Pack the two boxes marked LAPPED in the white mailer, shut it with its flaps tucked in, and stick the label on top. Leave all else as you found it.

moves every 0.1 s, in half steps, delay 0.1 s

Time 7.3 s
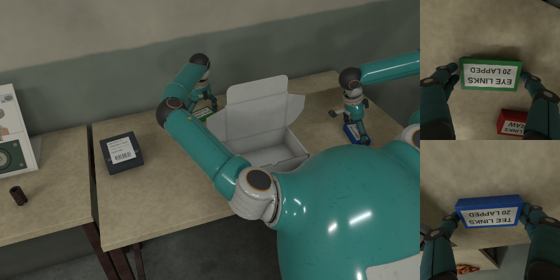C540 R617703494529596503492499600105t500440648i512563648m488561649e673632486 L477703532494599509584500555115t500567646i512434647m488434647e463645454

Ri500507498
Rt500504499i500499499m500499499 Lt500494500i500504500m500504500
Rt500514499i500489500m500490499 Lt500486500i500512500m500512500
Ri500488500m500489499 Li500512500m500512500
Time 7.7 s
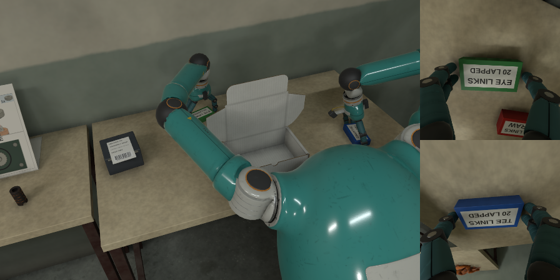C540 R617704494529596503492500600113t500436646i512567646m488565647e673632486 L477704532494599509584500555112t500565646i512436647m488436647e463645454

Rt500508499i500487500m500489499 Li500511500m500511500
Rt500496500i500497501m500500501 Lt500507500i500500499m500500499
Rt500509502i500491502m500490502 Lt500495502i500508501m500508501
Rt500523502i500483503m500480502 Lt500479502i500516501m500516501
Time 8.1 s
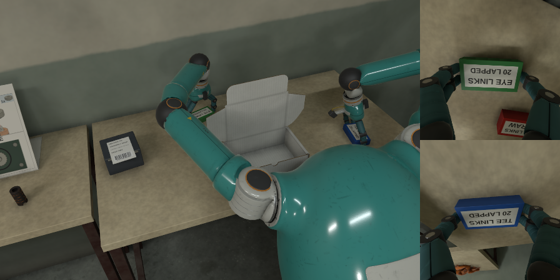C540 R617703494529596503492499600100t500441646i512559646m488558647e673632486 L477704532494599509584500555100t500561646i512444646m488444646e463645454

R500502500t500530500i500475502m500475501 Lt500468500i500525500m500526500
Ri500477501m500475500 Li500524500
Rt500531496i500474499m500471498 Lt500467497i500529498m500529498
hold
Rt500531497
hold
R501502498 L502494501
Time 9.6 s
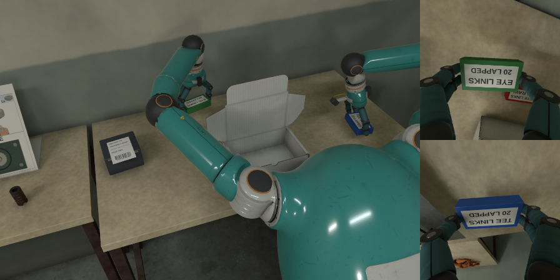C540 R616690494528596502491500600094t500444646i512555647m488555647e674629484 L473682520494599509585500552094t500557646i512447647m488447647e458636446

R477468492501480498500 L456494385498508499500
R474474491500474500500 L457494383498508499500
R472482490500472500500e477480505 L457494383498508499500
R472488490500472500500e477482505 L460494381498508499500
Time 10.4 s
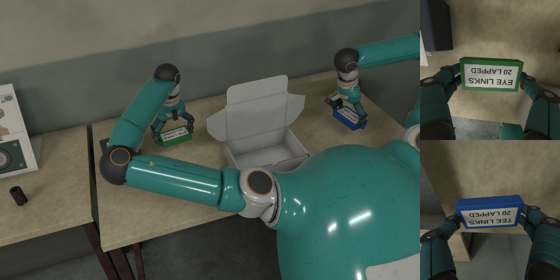C540 R605682491526596513455500590094t500444646i512555647m488555647e665622486 L459680470495599511591500541094t500557646i512447647m488447647e438639398

R470496489500472500500 L591498430498510499500
R469496491500472500500 L610498452498510499500
R469496491499472502500 L620498462498510499500
R470496489499472502500 L622498467498508499500
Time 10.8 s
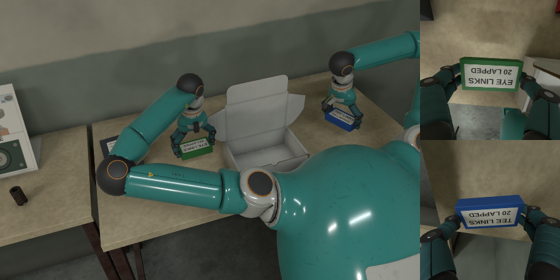C540 R598681489523596518438500578094t500444646i512555647m488555647e659620488 L479680456496599510594501534094t500557646i512447647m488447647e438639391

R470496489500472500500 L624498474499508497500e517460572
R470496489500472500500 L625498483499508497500e528450589
R472496490500474500500 L624500498e544444609
R474496491500476500500 L625502513e560446623
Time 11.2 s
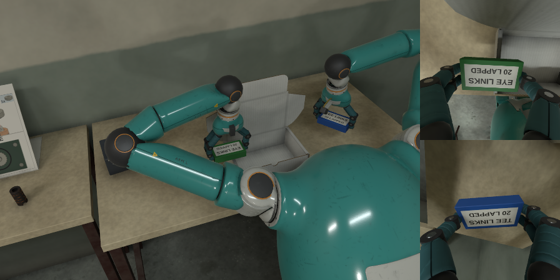C540 R592681487519596523423500564094t500444646i512555647m488555647e654619490 L504679452496599511596501528094t500557646i512447647m488447647e441632406

R476496491499478502500 L620500522e569460627
R479496493499482502500 L608500526
R485496495500486500500 L586500522
R489498496500490500500 L560500515
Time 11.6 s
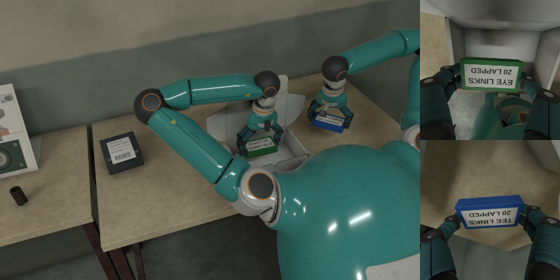C540 R587681485515596525414500551094t500444646i512555647m488555647e650618491 L528680456496599510596501528094t500557646i512447647m488447647e456622431

R492498497502494501500 L533500508
hold
L502498501
R501496498
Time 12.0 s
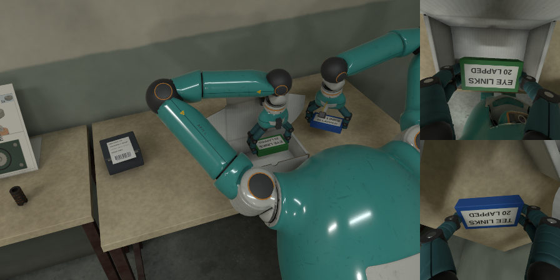C540 R586681485514596526412500548094t500444646i512555647m488555647e649618491 L534680458497599510596500529094t500557646i512447647m488447647e463620439

hold
hold
hold
R501496498
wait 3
L497526501
L494554504
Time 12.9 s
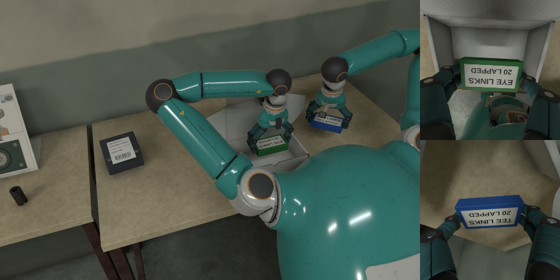C540 R586681485514596526412500548094t500444646i512555647m488555647e649618491 L534680458497599510596500528094t500557646i512447647m488447647e462621439

L492562504
L495554502e495522513
L498548499e498518512
L499544497e500516513
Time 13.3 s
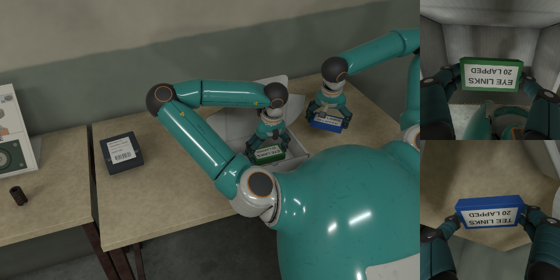C540 R586681485514596526412500548094t500444646i512555647m488555647e649618491 L533692459497599510596500528094t500557646i512447647m488447647e461626442

L500542500e501518515
L500536500e502516513
L501522498e499512508
Le499504502
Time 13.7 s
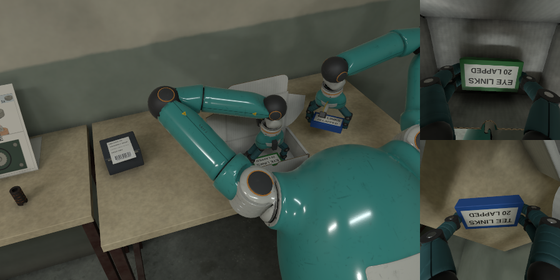C540 R586681485514596526412500548094t500444646i512555647m488555647e649618491 L532702459497599510596500528094t500557646i512447647m488447647e462630445

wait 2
L500500500t500483500i500514500m500514500
Lt500499500i500500501m500500501
L500498500t500501500i500498500m500498500
L500492500t500502500i500497500m500497500
L501468498t500503500i500497500m500497500
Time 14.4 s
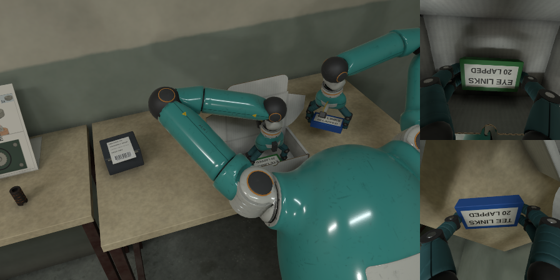C540 R586681485514596526412500548094t500444646i512555647m488555647e649618491 L532702459497599510596500528098t500560646i512444647m488444647e462630446

L501440496t500507500i500493500m500493500
L500422494t500505500e499460468
R496498499500496500500 L496416492t500502500
R479496493500480500500 L474420491t500499500
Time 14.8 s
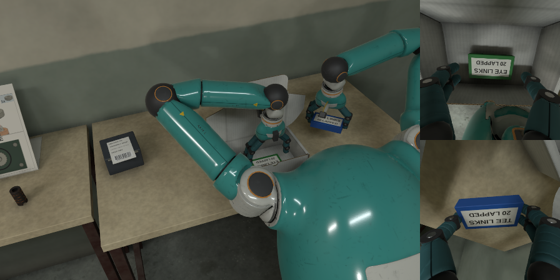C540 R586681485514596526412500547094t500444646i512555647m488555647e649618491 L532687458497599510596500528111t500566646i512438647m488438647e461623439

R460496486500464500500e467508516 L446434489
R445494482500452500500 L414460486
R438494482500444500500 L389484484
R437494480500442500500 L380496480
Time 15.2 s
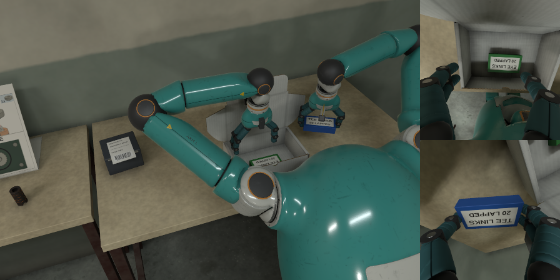C540 R577680482506596529402500521094t500444646i512555647m488555647e643619493 L519677455497599510596500528110t500565646i512437647m488437647e452624428

R437494482500444500500 L379496482
R436494483500446500500 L381496483
R429496485499452502500 L381496483
R410498485499470502500e423500502 L385496482
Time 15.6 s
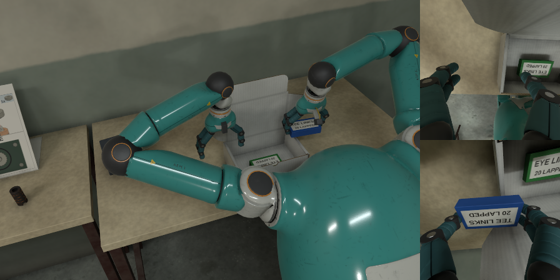C540 R562680478495596529402500480094t500444646i512555647m488555647e633620496 L493677451498599510596499528110t500565646i512437647m488437647e440635402

R391498484e395492490 L393496485
R386498485e389496484 L411498487
R396500488e401500480 L433500491
R418498492e426500480 L465498496
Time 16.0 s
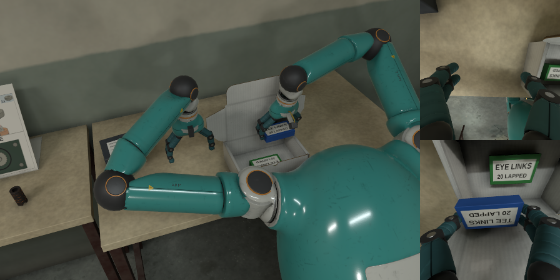C540 R540680475492596528404500472094t500444646i512555647m488555647e613620495 L472676448498599510596499528110t500565646i512437647m488437647e438642382

R440498496e447502483 L490498499
R469498497e474502491
Re492500497
hold
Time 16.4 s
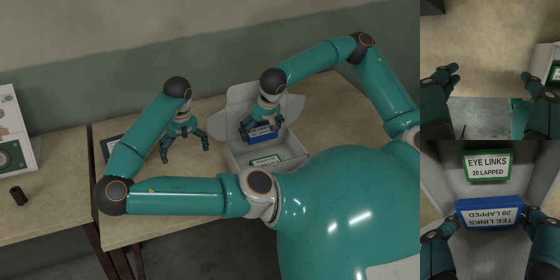C540 R529680474492596528404500472094t500444646i512555647m488555647e600621491 L469676448497599510596500528110t500565646i512437647m488437647e439642379

hold
R501524498 L485506524497490484500t500495500i500503500m500503500
R501552498500502500500 L470510549497482467500t500487500i500511500m500511500
R499562497 L461512562497476456500i500511500m500511500
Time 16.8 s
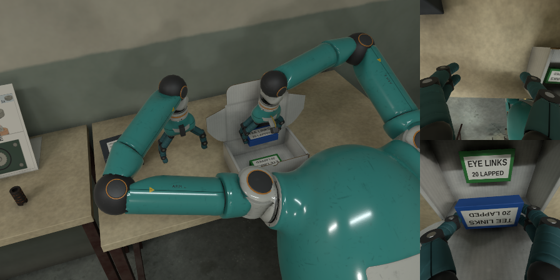C540 R529684474492595528404500472094t500444646i512555647m488555647e600622492 L467677451505599509594493533105t500562646i512439647m488439647e438642380

R501554498 L463508563496472452500t500492500i500511500m500511500
R501546498e492518506 L475494557497470450500t500496500i500511500m500511500
R501544498e492518506 L493480549497470450500t500496500i500511500m500511500
R501538498e492518506 L513462536497470450500t500494500i500511500m500511500
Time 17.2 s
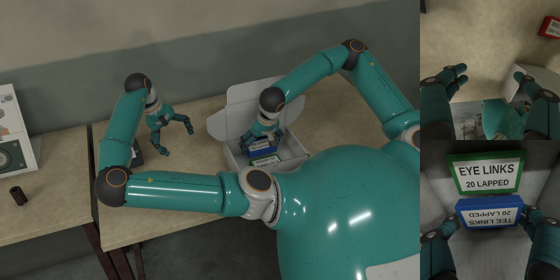C540 R529696474492595529404500473094t500444646i512555647m488555647e598627494 L462677464538592511577463551080t500551646i512454647m488454647e438642385

R502534501e490516503 L527448527497470450500t500492500i500512500m500512500
R500520500e495510502 L535440521497470450500t500492500i500510500m500510500
Re498502499 L540436519497472450500t500492500i500505500m500505500
L543434517497472450500t500489500i500504500m500504500
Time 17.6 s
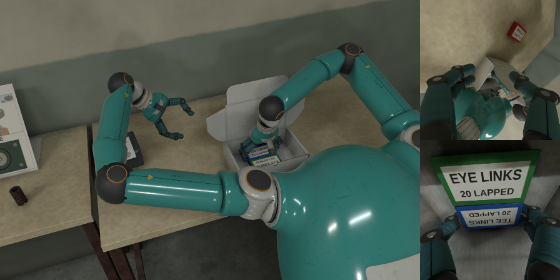C540 R529702474492595529404500473094t500444646i512555647m488555647e596631495 L468665470565573520546441567059t500542646i512466647m488466647e437642387

R503496499500502500500 L541438515497472450500t500497499i500504499m500504499
L536448513497476456500t500488498i500512498m500512498
R500498500 L526460509497482467500t500498500i500502500m500502500
L515476505498490482500t500488498i500506499m500506499
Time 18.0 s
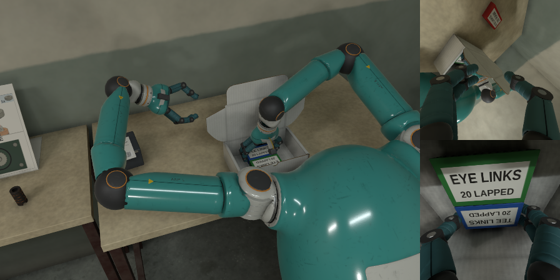C540 R529702474492595529404500473094t500444646i512555647m488555647e596631495 L477652474581549532511434574041t500532645i512474646m488474646e438643384

Ri500477499m500472499 Lt500501501i500495501m500495501
hold
hold
hold
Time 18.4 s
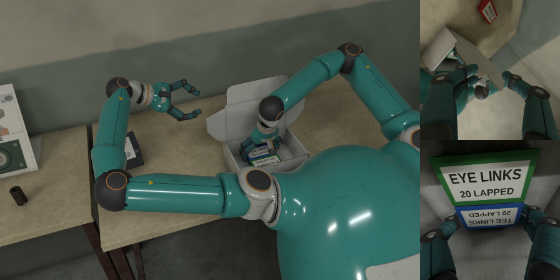C540 R529702474492596529404500473094t500444646i512555647m488555647e596631495 L478650474582545534505434575044t500531646i512470647m488470647e438643383

hold
L503502499i500499500m500499500
hold
L501500498
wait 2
Rt500524499i500483500m500479500
Rt500508501i500494501m500493501
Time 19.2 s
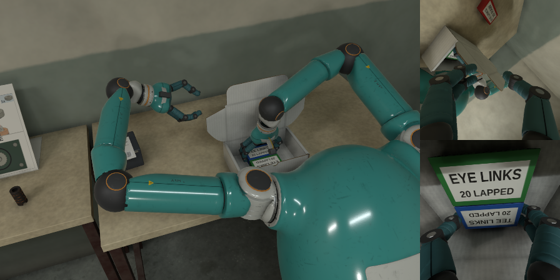C540 R529703474492596529404500473094t500444646i512555647m488555647e596631495 L478650474582545534506434575045t500532646i512469647m488469647e438643382

R500496500t500499500i500501500m500501500
R500490500t500498500i500502500m500502500
R501464498t500498500i500503500m500503500
R502436494t500497500i500504500m500504500
R502418494t500493500i500506500m500506500
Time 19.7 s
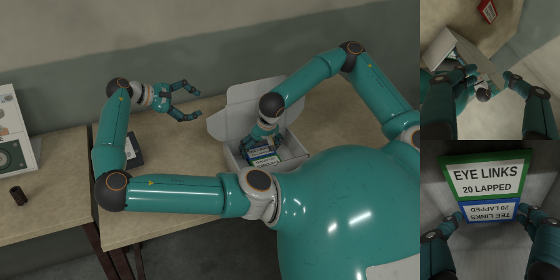C540 R529697474492595529404500473100t500441646i512558647m488558647e597629495 L478650474582545534506434574045t500532646i512469647m488469647e438643382

R502416494t500495500m500504500
R501426496e510464483
R501442496e508470484
R501468498t500501500e505482491
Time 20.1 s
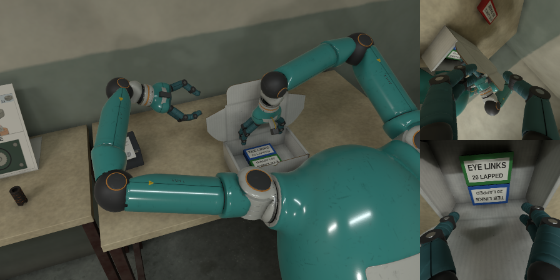C540 R529680473492595529404500473111t500435646i512563647m488563647e600622491 L478650474582545534506433574045t500532646i512469647m488469647e438643382

R500490500
hold
hold
hold
hold
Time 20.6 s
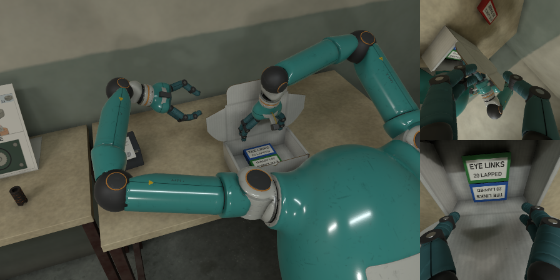C540 R529678472492596529404500474110t500436646i512563647m488563647e600619490 L478650474582545534506434574045t500532646i512469647m488469647e438643382

hold
R498502499
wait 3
B497502500
B489508500
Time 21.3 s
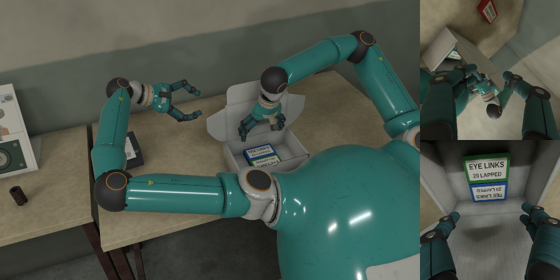C540 R529678472492596528404500474110t500436646i512563647m488563647e600619490 L478650474582545534506434575045t500532646i512469647m488469647e438643382

B477516500
B467523500
B459528500
B456531500
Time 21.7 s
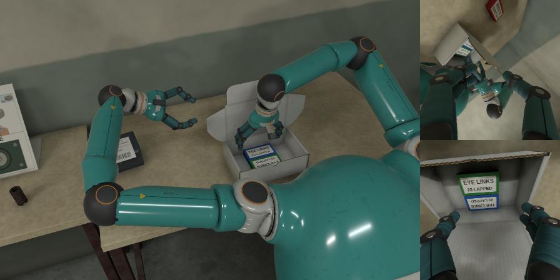C540 R525678460492596528404500473110t500436646i512563647m488563647e597619481 L474650462582545534506434575045t500532646i512469647m488469647e435643373

R500500500 B456531500
B460528501
B467523501
B477516500
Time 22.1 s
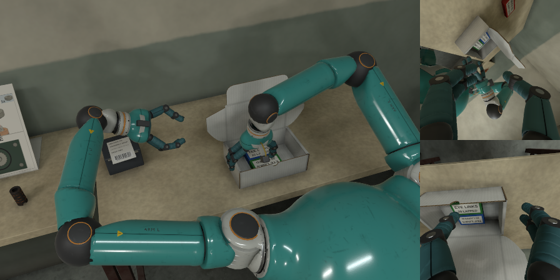C540 R517678436492595529404500473110t500436646i512563647m488563647e588619455 L466650438582545535505433574045t500532646i512469647m488469647e426643347

L502502507500500500500 B489508499
hold
hold
hold
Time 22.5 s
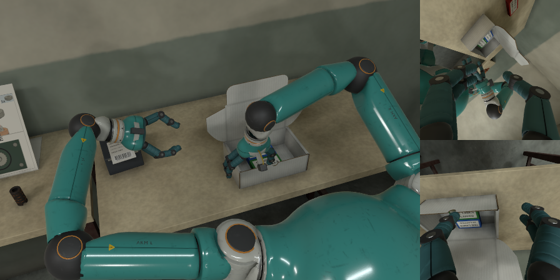C540 R516678434492596529404500474110t500436646i512563647m488563647e587619452 L465650436582545534505433574045t500532646i512469647m488469647e425643344

hold
hold
hold
hold
R533500508t500505500i500495500m500496500
